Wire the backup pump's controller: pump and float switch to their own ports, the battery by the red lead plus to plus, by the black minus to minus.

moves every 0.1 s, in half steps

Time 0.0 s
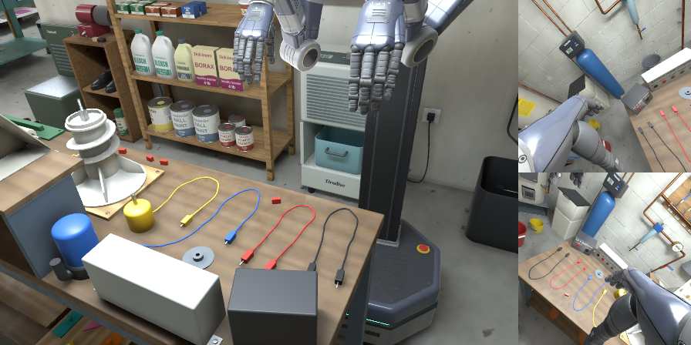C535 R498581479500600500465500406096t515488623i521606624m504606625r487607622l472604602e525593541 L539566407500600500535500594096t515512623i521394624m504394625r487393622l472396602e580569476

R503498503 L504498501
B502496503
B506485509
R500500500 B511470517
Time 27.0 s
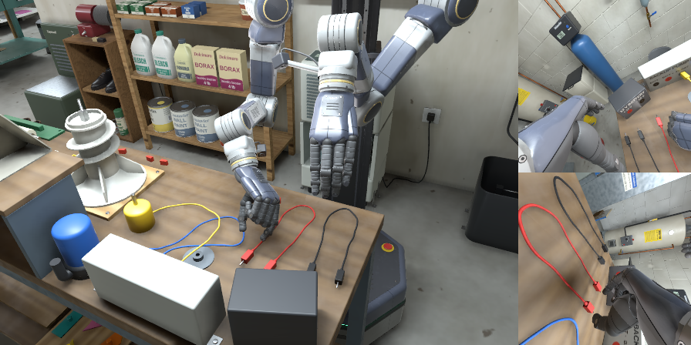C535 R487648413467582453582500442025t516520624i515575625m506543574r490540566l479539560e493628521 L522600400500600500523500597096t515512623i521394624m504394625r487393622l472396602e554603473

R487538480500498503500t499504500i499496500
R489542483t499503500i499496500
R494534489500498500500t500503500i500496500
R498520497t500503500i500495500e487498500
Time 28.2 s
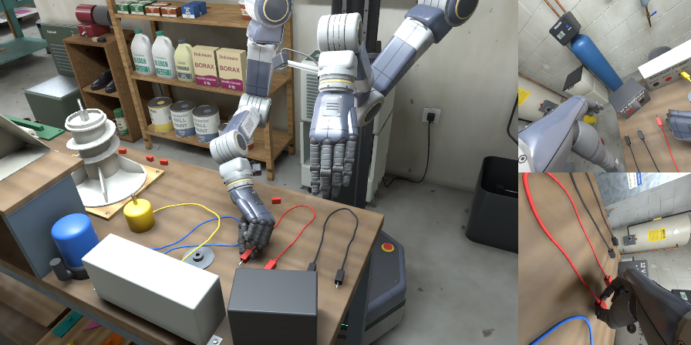C535 R484659409468582453583500444004t515532625i516560626m506543574r490540566l479539560e489628520 L522600400500600500523500597096t515512623i521394624m504394625r487393622l472396602e554603473

Rt502513496i502487495m500500497r500500497l500500497
Rt502517494i502484494l501500497
R501490502m500500497r500500497
R503480500t502517494i503485494m500500497r500500497l501501497
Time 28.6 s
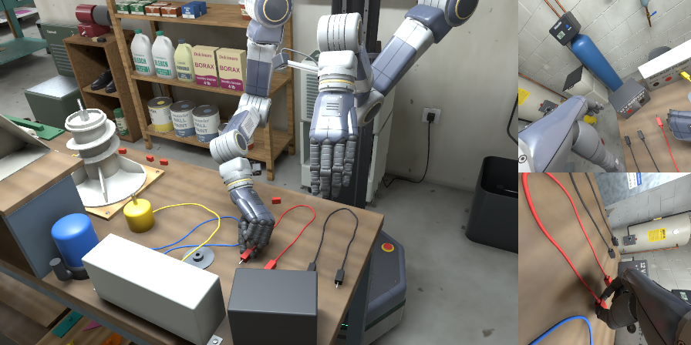C535 R484658409468582453583500444002t515534624i516558625m506544571r491540563l479539557e489628520 L522600400500600500523500597096t515512623i521394624m504394625r487393622l472396602e554603473

R503468500t502516495i503484494m500500497
R501458502m500500497r500500497l500500498
R501462502m500500497r500500497l500500498
R501472502
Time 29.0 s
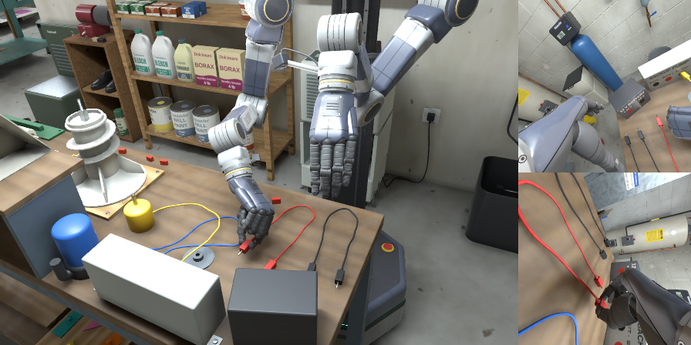C535 R484650409468582453583500444002t515534624i516558625m507544567r491540559l479539554e486627518 L522600400500600500523500597096t515512623i521394624m504394625r487393622l472396602e554603473

R501484502m500500497r499501498l500501498
hold
hold
Rm500501498r500501499l500501499
R500498500
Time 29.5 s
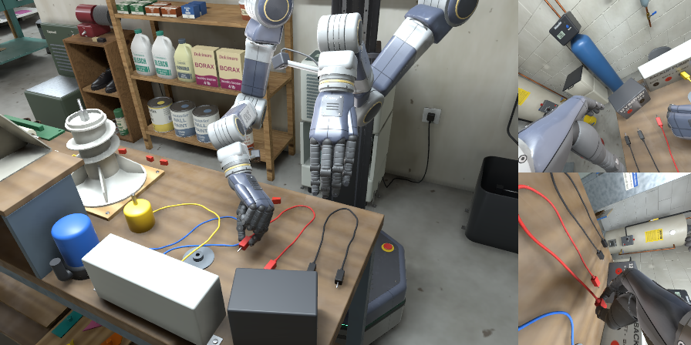C535 R484649409468582453583500444002t515534624i516558625m507544564r490540557l479540552e485627518 L522600400500600500523500597096t515512623i521394624m504394625r487393622l472396602e554603473

R494498489500500503500
R487498477502498506500r500501499l500501499
R479498463507496512500
R473496452510496520500
